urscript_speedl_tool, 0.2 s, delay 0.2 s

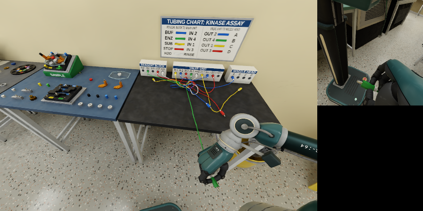R 184 474 90, 15 91 -37, -97 7 -23, 0, tips 18 36 106, 19 57 106, 6 45 63, -10 43 56, -22 42 51. Base. Head -12 46. Camera 533, 0 72 69, 100 0 0

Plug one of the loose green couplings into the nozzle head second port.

speedl(in_tool([0.000, 0.000, 0.000, 0.00, 0.00, 0.00]), a=5)
rq_move(255)
set_thumb([0.000, 0.000, 0.000])
set_index([0.000, 0.000, 0.000])
set_middle([0.000, 0.000, 0.000])
set_ring([0.000, 0.000, 0.000])
set_little([0.000, 0.000, 0.000])
set_base([-0.019, 0.005, 0.00])
set_head([0.00, 0.00])
